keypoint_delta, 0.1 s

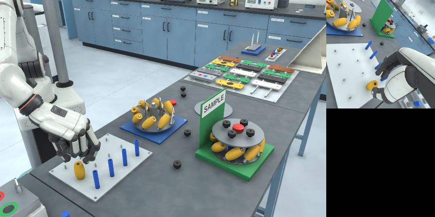R -269 530 671, 0 100 0, 100 0 3, 38, tips 21 37 177, 34 96 179, 9 96 178, -14 57 93, -30 55 85. Camera 616, -1 48 87, 100 2 0

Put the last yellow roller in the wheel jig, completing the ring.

R500521500495500500504500501t500499500i500500500m500500500r500500500l500500500
